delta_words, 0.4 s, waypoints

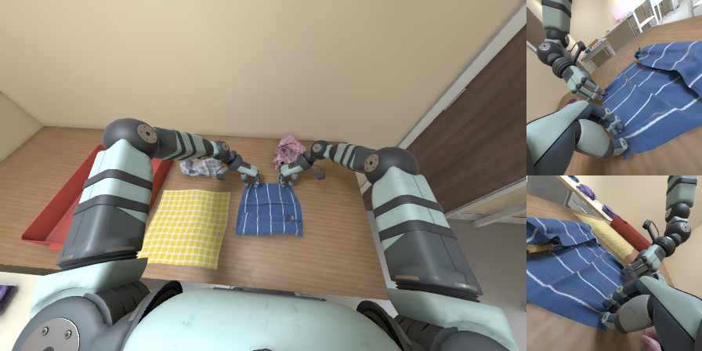R 94 625 388, -9 98 -20, -100 -9 0, 5, tips 13 29 105, 20 47 106, 5 47 106, -8 33 56. L -48 626 386, 5 98 -20, -100 4 -6, 10, tips 13 -27 105, 20 -50 105, 6 -49 105, -8 -34 55. Base. Head 5 55. Camera 639, 0 82 57, 100 0 0

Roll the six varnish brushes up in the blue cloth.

R left 4 down 2 tipaway 0 close 5t500508500i500492499m500492500r500500500 L right 4 down 4 tipaway 0 close 10t500490499i499508500m499507500r500500500 B500500500
